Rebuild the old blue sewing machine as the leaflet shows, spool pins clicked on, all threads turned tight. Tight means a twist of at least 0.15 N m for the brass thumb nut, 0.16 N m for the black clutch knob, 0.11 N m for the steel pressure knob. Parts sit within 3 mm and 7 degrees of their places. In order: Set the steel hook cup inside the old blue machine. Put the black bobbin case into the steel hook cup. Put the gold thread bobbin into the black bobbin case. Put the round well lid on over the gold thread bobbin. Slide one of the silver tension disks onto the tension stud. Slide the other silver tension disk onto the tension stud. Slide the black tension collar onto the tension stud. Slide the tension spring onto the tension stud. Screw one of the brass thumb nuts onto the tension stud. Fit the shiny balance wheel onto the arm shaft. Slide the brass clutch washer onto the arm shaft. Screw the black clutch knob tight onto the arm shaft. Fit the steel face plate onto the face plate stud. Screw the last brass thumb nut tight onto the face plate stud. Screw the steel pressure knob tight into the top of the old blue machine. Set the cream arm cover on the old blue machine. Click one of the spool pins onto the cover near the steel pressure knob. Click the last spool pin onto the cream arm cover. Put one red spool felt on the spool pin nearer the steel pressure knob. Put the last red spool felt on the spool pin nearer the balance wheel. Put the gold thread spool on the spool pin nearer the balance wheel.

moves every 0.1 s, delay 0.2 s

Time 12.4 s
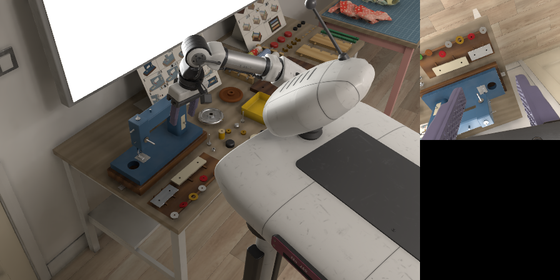C542 R480699498481598503430489430060e571679510

R518532526490516500500e525523497
R518532526490515500500e523522496
R519532527490515499500
R519534528490516499500
R519535528490516499500
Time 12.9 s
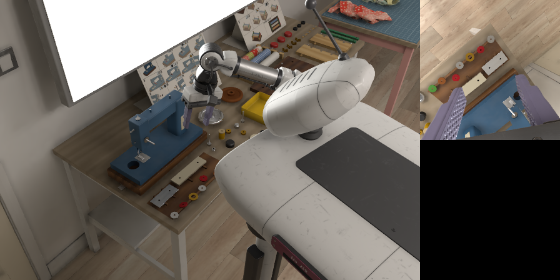C542 R489716511480597489413477456060e583693510

R520535528490515499500
R520535529491516499500
R520535529491516500500
R520536529490515500500e512520494
R520536528490515499500
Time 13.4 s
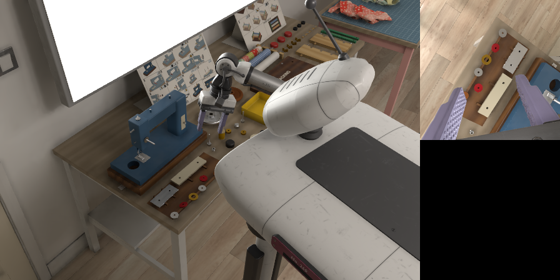C542 R499735527476594477404473488060e592707508

R520536528490516499500
R521536529490516499500
R521536529490515499500
R520536528490515499500
R519536529490515499500
